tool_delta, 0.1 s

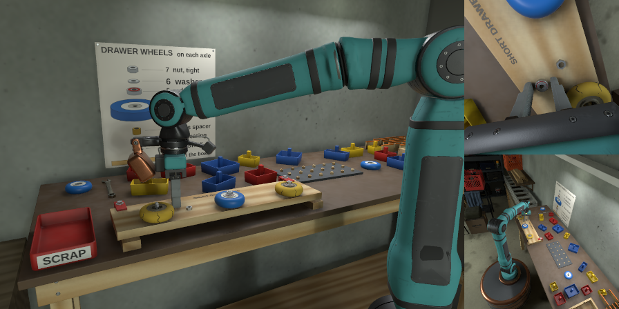R -134 294 728, 0 100 0, 21 0 -98, 31. Base. Camera 345, 0 24 97, 100 -1 0

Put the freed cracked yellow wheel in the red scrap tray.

R500500493500500500500 B500500500
